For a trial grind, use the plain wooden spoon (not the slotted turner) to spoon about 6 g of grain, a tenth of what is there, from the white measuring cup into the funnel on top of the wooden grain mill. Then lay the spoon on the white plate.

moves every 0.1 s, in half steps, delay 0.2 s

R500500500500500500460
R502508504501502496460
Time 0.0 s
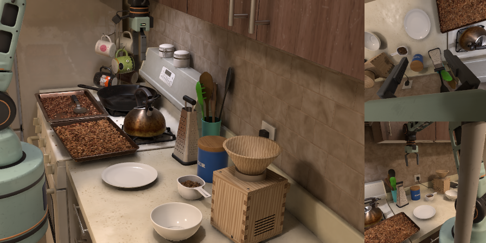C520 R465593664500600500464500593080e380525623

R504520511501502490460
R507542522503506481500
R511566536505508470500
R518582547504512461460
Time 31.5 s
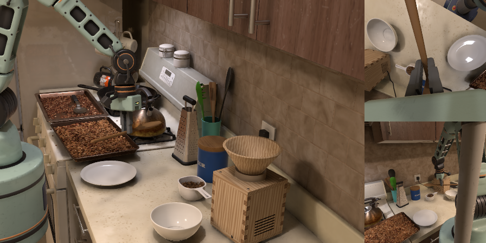C520 R460646606505598483415513551010e385525611

R463570555505452507500
R459576557505452507500
R458578559506452508500
R458580559506452508500
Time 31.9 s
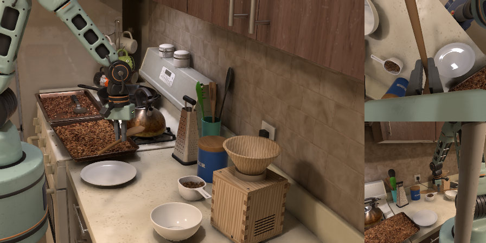C520 R454657615505599487404508526010e389526612

R459580557506452508500
R460582556506454508500
R463590550505460507500
R472596539503468505500
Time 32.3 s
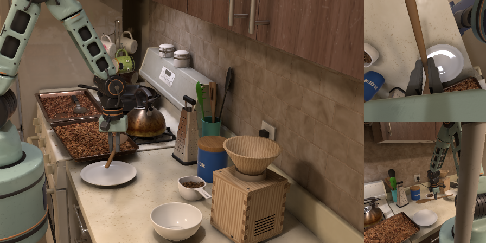C520 R448670624503600492400503498010e397529614

R482586524502480504500
R490566512
R496538502
R497518500
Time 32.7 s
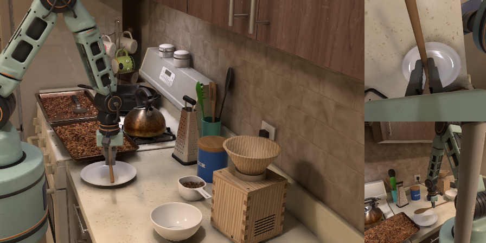C520 R444685631501600494402500481010e410536619

hold
hold
hold
R500510500
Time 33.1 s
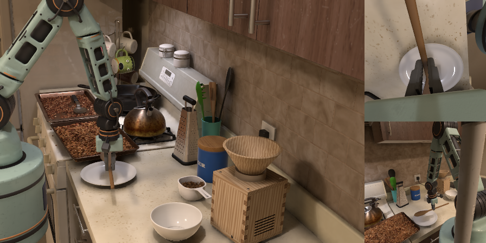C520 R443689631501600494402500481010e414539622

R500520500
R500536500
R500544500
R500542500
R500534500
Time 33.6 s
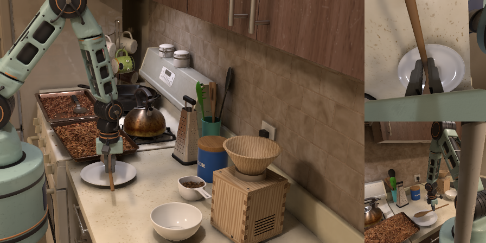C520 R443692631501600494402500481010e417541624

R498526499
R498522499
hold
R500506500
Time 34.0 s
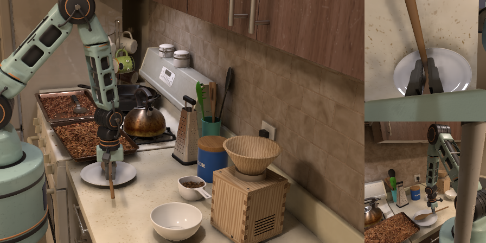C520 R443698631501600494402500481010e422546628

hold
hold
R500500500500500500514
hold
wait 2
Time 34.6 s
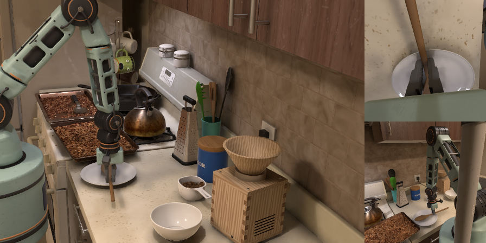C520 R443700631501600494402500481010e423548629

hold
hold
hold
hold
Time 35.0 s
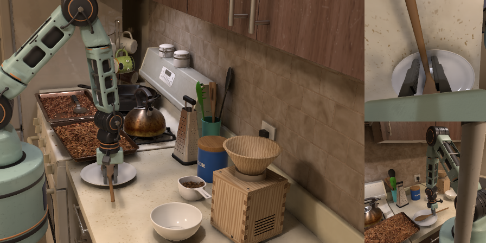C520 R443700631501600494402500481024e423548629

R500490500
R500476500
R500448500
R498418499
R498394499
R498380499
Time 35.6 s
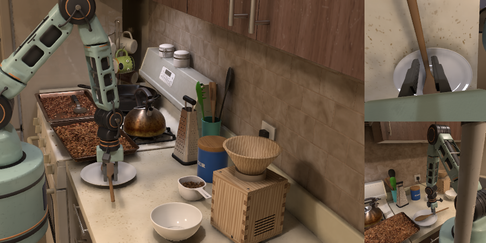C520 R443697631501600494402500481024e421545627

R500390500
R500412500
R499442502
hold
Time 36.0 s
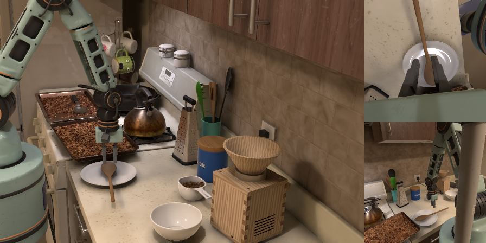C520 R443679631501600494402500481024e405533617

hold
hold
hold
hold
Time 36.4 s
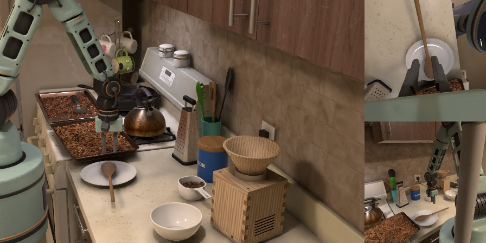C520 R443671631501600494402500481024e399530615

hold
hold
hold
hold
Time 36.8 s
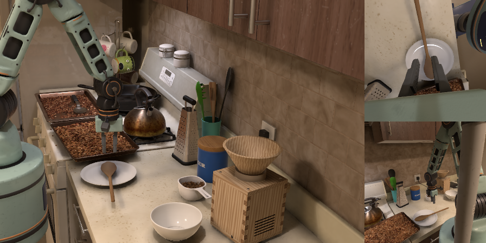C520 R443671631501600494402500481024e399530614

hold
hold
hold
hold
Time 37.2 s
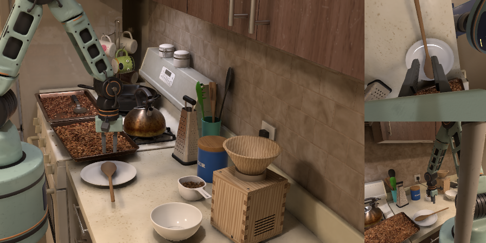C520 R443671631501600494402500481024e399530614

done
